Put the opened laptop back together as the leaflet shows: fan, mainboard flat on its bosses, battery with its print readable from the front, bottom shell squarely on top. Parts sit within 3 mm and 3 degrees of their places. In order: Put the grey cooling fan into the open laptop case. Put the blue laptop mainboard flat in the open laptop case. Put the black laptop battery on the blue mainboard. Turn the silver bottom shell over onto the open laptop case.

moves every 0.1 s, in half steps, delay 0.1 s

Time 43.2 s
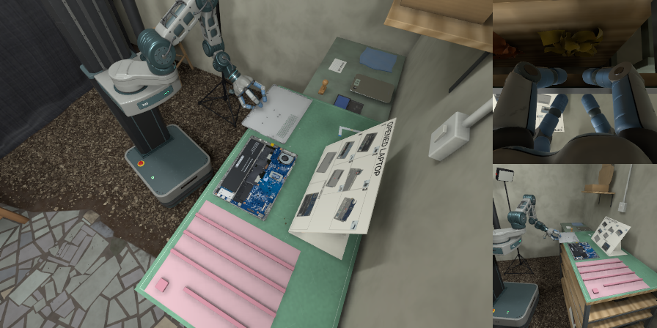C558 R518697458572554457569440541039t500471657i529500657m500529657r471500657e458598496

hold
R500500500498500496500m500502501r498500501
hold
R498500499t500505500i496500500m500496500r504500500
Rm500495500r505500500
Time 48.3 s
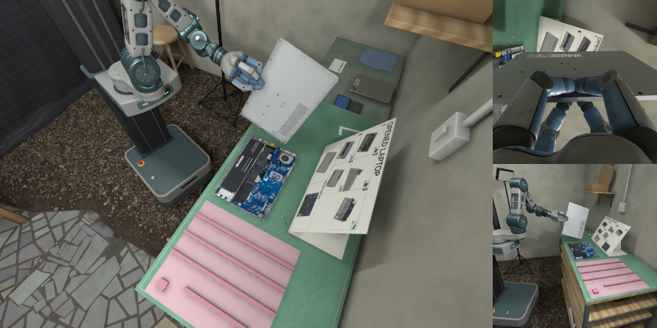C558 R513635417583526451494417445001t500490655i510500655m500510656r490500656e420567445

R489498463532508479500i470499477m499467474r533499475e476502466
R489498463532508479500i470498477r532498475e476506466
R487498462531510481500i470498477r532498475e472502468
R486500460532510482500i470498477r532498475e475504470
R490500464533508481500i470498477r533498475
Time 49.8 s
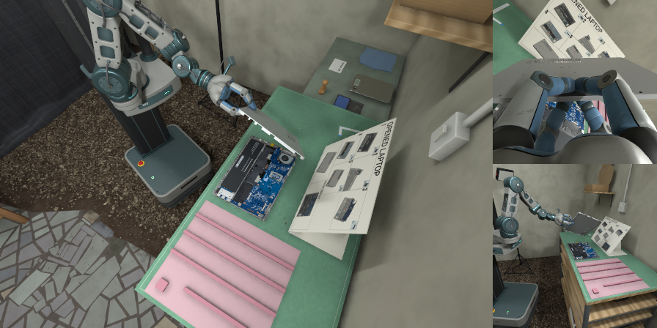C558 R504637386584526453450506413001t500490655i510500655m500510656r490500656e405568424

R489514463534510483500i470498477m499466473r533498475
R487516462534510483500i470498477m499466473r532498475
R489520463534510483500i470498477m499466473r532498475
R489522463534510483500i470498477m499466473r532498475
R489528463534510483500i470498477m499466473r533498475
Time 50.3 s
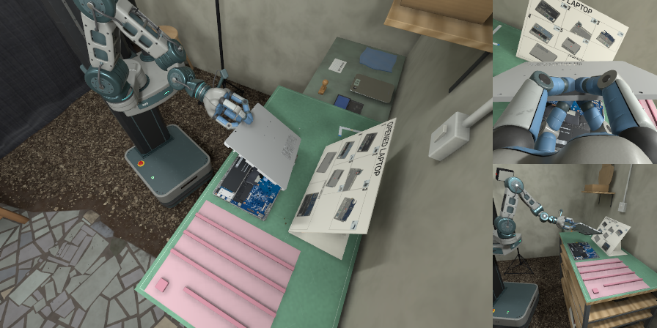C558 R501642376584529454446539426001t500490655i510500655m500510656r490500656e403569419

R487538464532510485500i470498477m499466473r533498475
R487552464533510488500i470498477m499467473r533498475
R489564468530508491500i470498477m499467473r533498475
R492562478522506495500i470498477r533498475
R496550489511504499500i470498477m499467474r533498475
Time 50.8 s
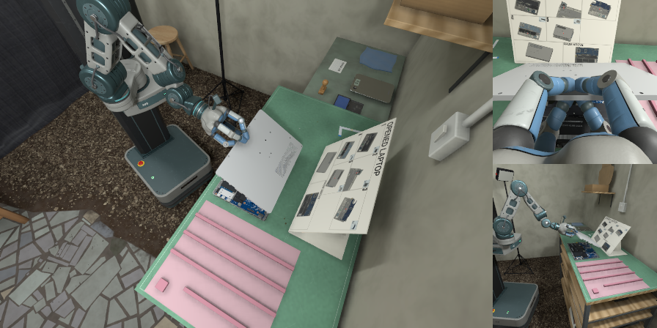C558 R498653368583532455446563445001t500490656i510500655m500510656r490500656e407573412

R498528499i470498477m499467474r533498475
Ri470498477m499467474r533498475
Ri470498477m499467474r533498475
Ri470497477m499467474r533497475
R500502500i470497477m499467474r533497475
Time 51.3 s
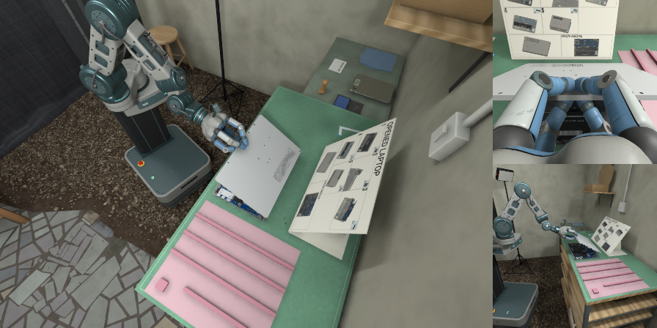C558 R497660367583534455445566449001t500490656i510500655m500510656r490500656e412576410

R499514502501500498500i470497477m499467474r533497475
R498526503i470497477m499467474r533497475
R499532504i470497477m499467474r533497475
R499528504i470497477m499467474r533497475
R499516502i470497477m499467474r533497475
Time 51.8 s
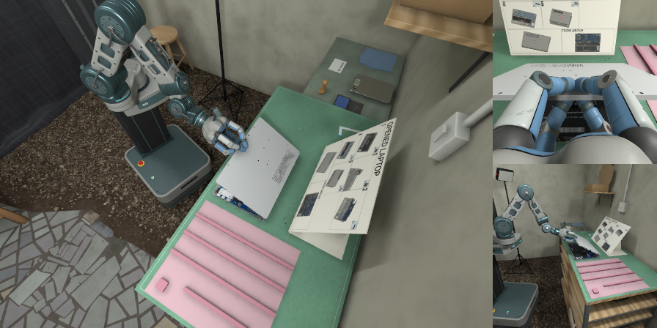C558 R497666367583535456445567450001t500490656i510500655m500510656r490500656e416578410

Ri470497477m499467474r533497475
Ri469497477m499467474r533497475
Ri470497477m499467474r533497475
R500500500i469497477m499467474r533497475
R498506499i469497477m499467474r533497475
R498512499i469497477m499467474r533497475
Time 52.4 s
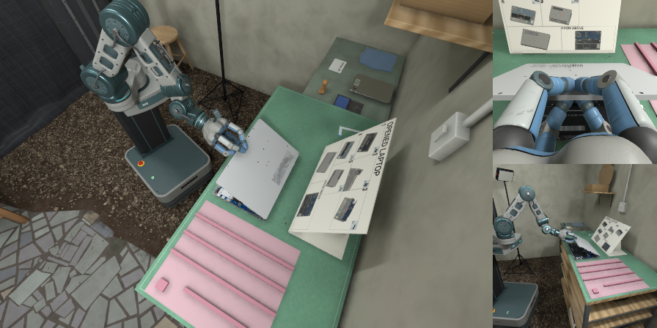C558 R497667368583535456445567450001t500490656i510500655m500510656r490500656e418580410

R497514500i469497476m499467474r533497475
R498512503i469497476m499467474r533497475
R498508503i469497476m499467474r533497475
Ri469497476m499467474r533497475
Ri469497476m499467474r533497475
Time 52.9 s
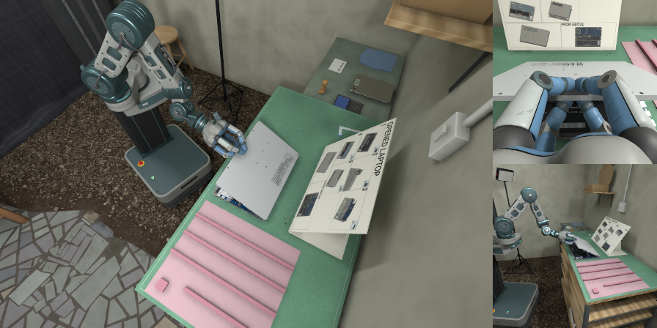C558 R497671368583534456445567449001t500490656i510500655m500510656r490500656e421582410

Ri469497476m499467474r533497475
R497502500t500520488i472497479m499470477r530497478
R492516504503500502500t500515492i479496485m499477484r523496484
R487530507505500507500t500511494i483496489m499481488r519496488
R485538509504500508500t500509496i487496492m499485491r515496491
R485540509504500508500t500508497i489496494m499488493r513496493
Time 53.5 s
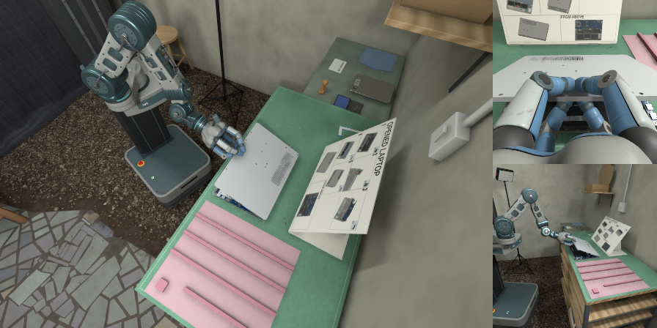C558 R495675369582538456443566451002t500490656i511500655m500510656r490500656e422583410

R487540507505500509500t500506497i491496495m499489494r511496494
R489536504505500509500t500506498i492496496m499491495r510496495
R493524502i493496496m499491495r510496494
Rt500505498i494496497m499491495r510496494
Ri494497497m499491495r511497494
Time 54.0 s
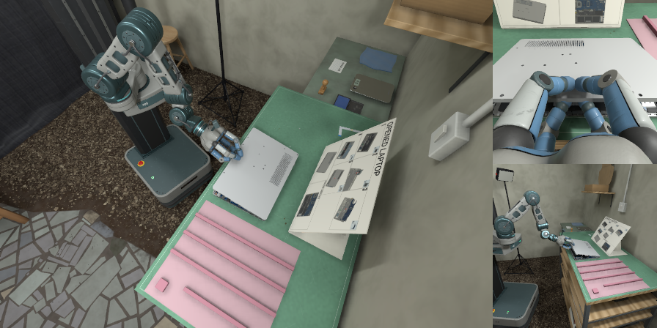C558 R492683370580542458441565452005t500489657i512500655m500513657r487500658e426587409

Ri495497497m499491495r511497494
Rt500504498i495497497m499491495r510497494
R500502503t500502499i497498499m499495498r506498497
R502500504498500506500t500501500i499500500m500499500r501500500
R505498507494500508500t500498500i502500500m500502500r498500500
R505498507493500512500t500496500i504500500m500504499r496500500
R505500504494502513500t500489500i511500501m500508499r491500499
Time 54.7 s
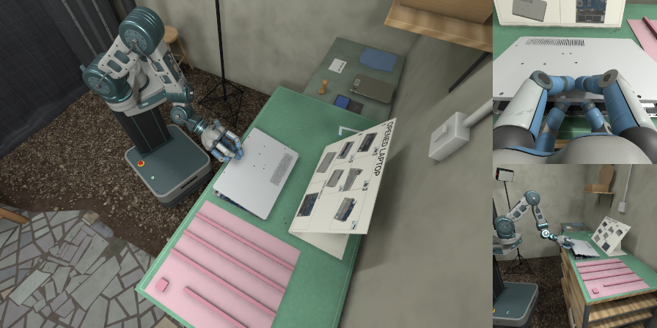C558 R493683371579544457439561450010t500487657i513500656m500516659r485500658e427587411

R503500502499502514500t500480500i522500501m500517498r482500498
R503502502505502517500t500479500i516500501m500518498r484500499
R503502502508502516500t500489501i509500501m500515498r491500500
R503502502509502517500t500498501m500510499
R503504502509500520500t500503501m500505499
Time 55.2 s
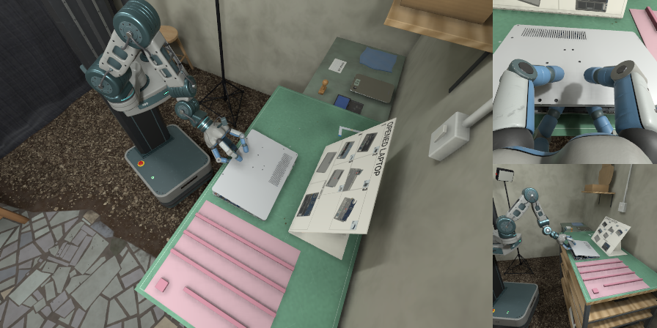C558 R493684372571555456430553453051t500466657i531500657m500536656r468500657e425583412

R504504501511500519500m500501500
R504506501512502517500m500498500
R502506501513502516500m500496500
R499506502514502514500m500494501
R494506501514500511500m500494501
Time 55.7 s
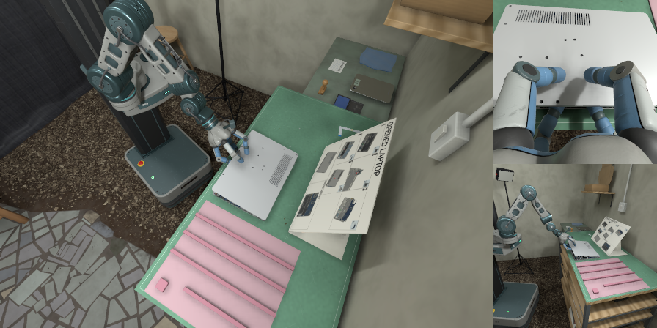C558 R494686372561570462421546459050t500469658i531500657m500537656r468500658e421579410

R493506502512500507500m500494501
R493504502507500503500m500495500
R495504503504500501500m500495500
R496502502
hold
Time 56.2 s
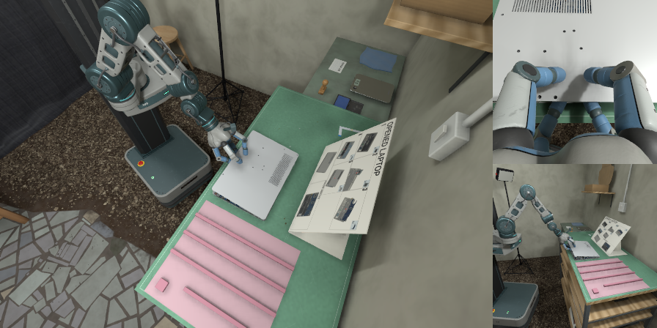C558 R493688373557575467419545462044t500469658i531500657m500531658r468500658e419578408

hold
R500500500
hold
R498500499m500500499
hold
R498500496
R497500495
hold
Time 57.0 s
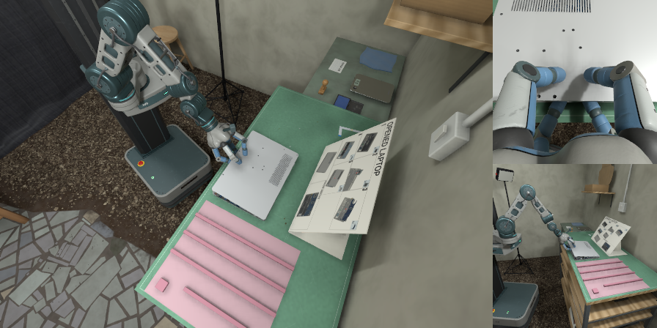C558 R492688372557575468419546462043t500469658i531500657m500530657r469500658e419578407

R498498499
Rm500501500
hold
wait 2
R488506506m500499500
R474510513
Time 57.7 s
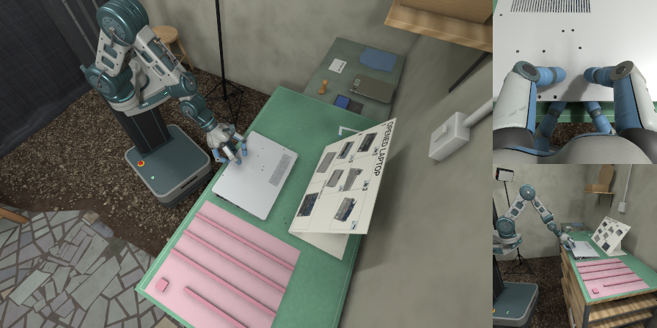C558 R492688372557575468419546463044t500469658i531500657m500532657r469500658e419578407

R466498517
R468484518t500494500i506500500m500505500r494500500
R472476516t500482500i518500500m500518500r482500500
R474468513i518500500m500518500
R473458514
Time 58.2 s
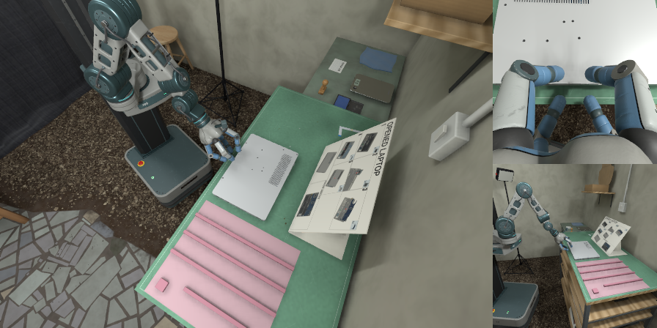C558 R484686376558575467419546462054t500463658i536500657m500536658r464500658e414575410

R469452516r494500500
R473458514
R481470511
R492484504
hold
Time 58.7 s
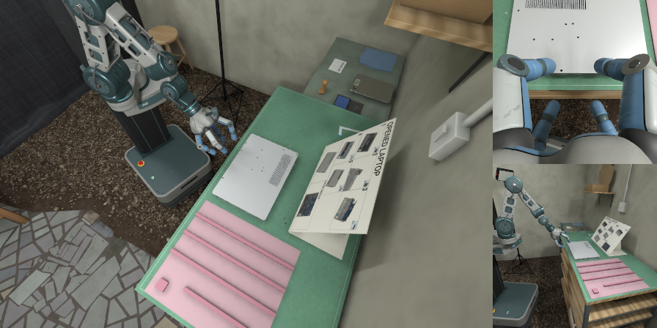C558 R478676379558575467419546462079t500451658i549500657m500549657r451500658e400568414

hold
R500500500
R501500498
R511500480503502500500
R522502459507504498500
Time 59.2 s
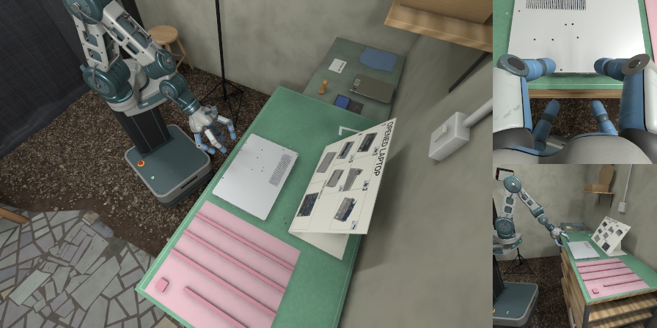C558 R478675379557575468419546463079t500451658i549500657m500549657r451500658e400568414

R535502433509506495500
R543502417511506493500
R548504408512506494500e523534442
R551504405512508494500
R551502405513508493500
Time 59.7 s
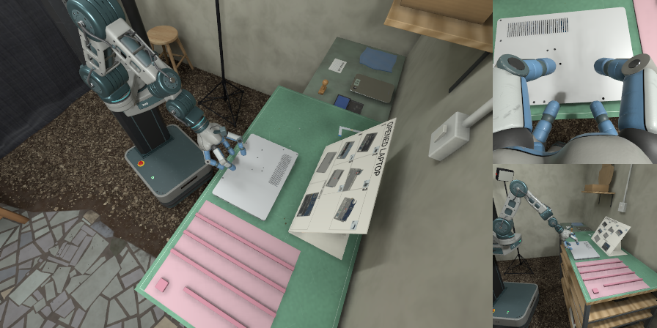C558 R487676362558576471419551471080t500451658i549500657m500549657r451500658e405573403

R552502406513508493500
R551504405513508493500
R551504405512508492500
R551504405512508492500
R552504406512508492500
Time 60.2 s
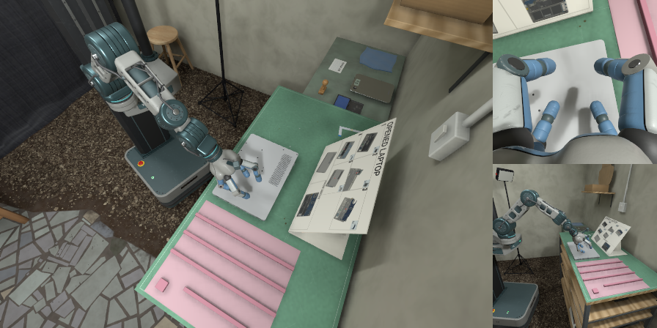C558 R502677334561576476421559485080t500451658i549500657m500549657r451500658e414585387

R552504406513508493500
R550506409511508493500
R538520433508506493500
R525536459504504495500
R512540482502502497500
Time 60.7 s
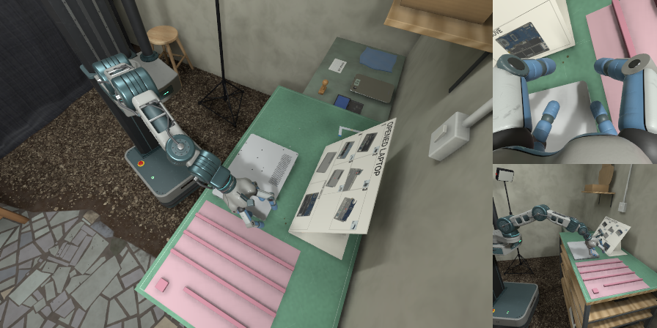C558 R513680313563575480423563496080t500451658i549500657m500549657r451500658e424606373

R507536495
R505522504
R503508505
R503500505
R502498504
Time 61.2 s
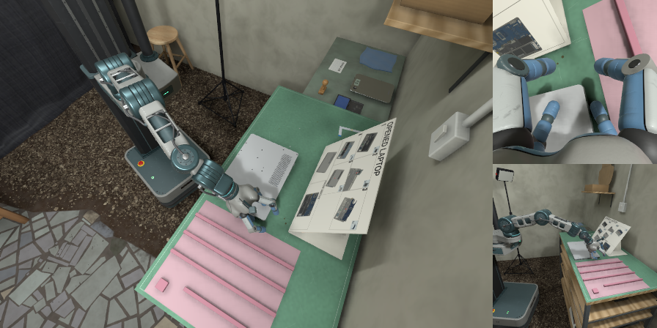C558 R515687312564575481423564497080t500451658i549500657m500549657r451500658e426614372

R502500507
R502500507
hold
hold
R503498502
R503498505
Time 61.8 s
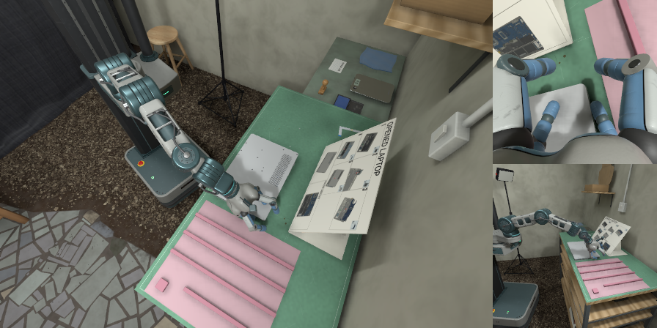C558 R515687313564575480423564497080t500451658i549500657m500549657r451500658e427612372

hold
hold
hold
R498498496
R496492492
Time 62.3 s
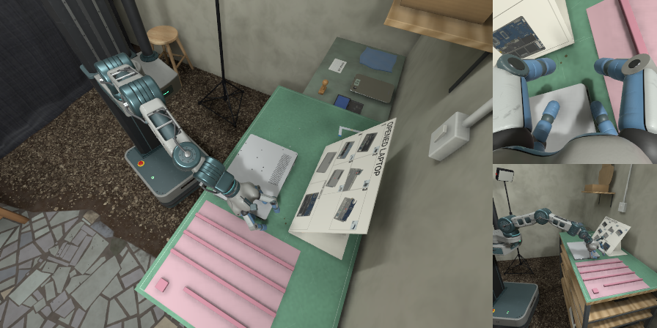C558 R516686314564575481423564497080t500451658i549500657m500550657r451500658e427612373

R495472493
R496450499
R482444519496498499500e472444516
R465454544492496501500e459420529
R446476567489496501500
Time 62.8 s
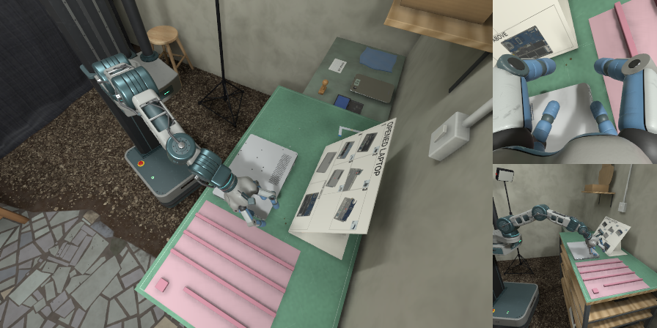C558 R514678314564574480424564496080t500451658i549500657m500550657r451500658e424606374

R439496582486494502500
R434508588486492502500
R432508589486492502500
R432508589486494502500
R434510588486494502500
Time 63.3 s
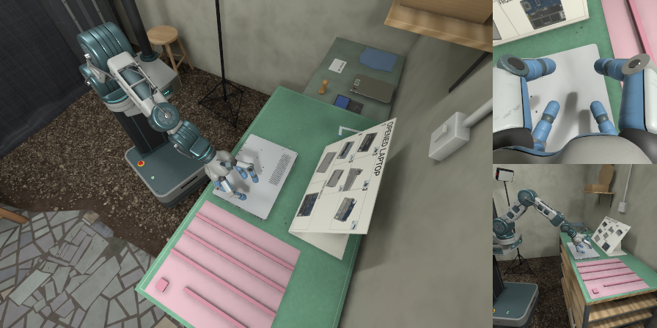C558 R496675337565571473424563482080t500451658i549500657m500550657r451500658e411585386

R434510588486492504500
R434510588486492504500
R434508588486494502500e466472549
R436508590486494502500e470476550
R436508587486494502500e474480551
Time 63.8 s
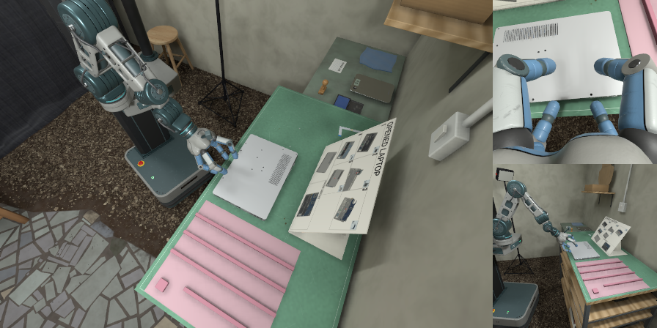C558 R478677361566567467425558469080t500451658i549500657m500550657r451500658e401574400

R441510581488494503500e477486548
R453510565490496503500e482494542
R465504547492496501500e489500532
R483504525
R495502509
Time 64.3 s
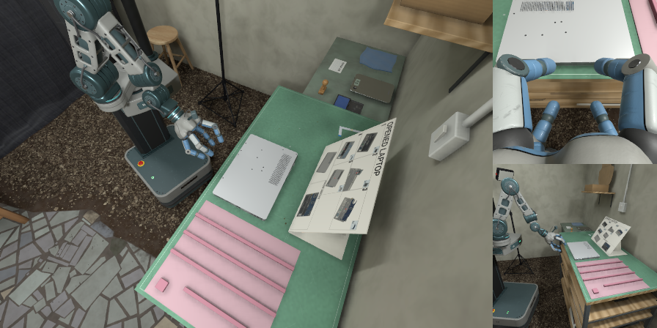C558 R465679378567565464426554459080t500451658i549500657m500550657r451500658e395571412

hold
hold
R514502514502498501500
R533504529500494503500e514508511
R552508547501490506500e513514516
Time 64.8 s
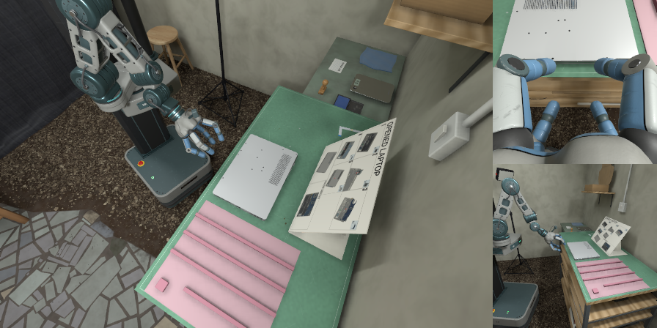C558 R466679379567565465426554459080t500451658i549500657m500550657r451500658e396571413

R559508557502488507500
R567510564503486505500
R571510565503484505500
R568510565502484507500
R568508565502486507500
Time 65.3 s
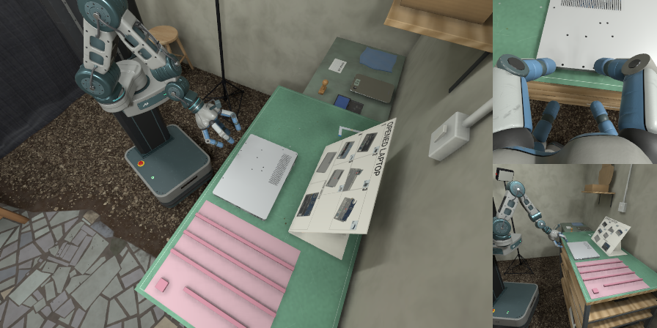C558 R484682396567569475429551451080t500451658i549500657m500550657r451500658e404574418

R568510565502486507500
R568512559503486505500
R560516540502488504500
R552518518e530530501
R537520499500496500500
